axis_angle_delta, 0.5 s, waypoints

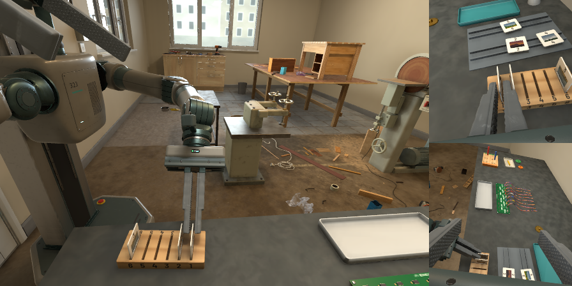R 483 -506 1172, 84 -5 -54, 0 -100 9, 128. L 587 -471 851, 3 -76 -64, -100 -4 0, 10. Camera 630 -757 1180, -1 90 -44, 100 3 3

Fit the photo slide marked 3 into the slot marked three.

right position: 0.0 0.0 0.0; rotation: -0.73 -0.69 0.03 0.1
left position: -0.3 2.3 2.8; rotation: -1.00 0.00 0.00 1.7
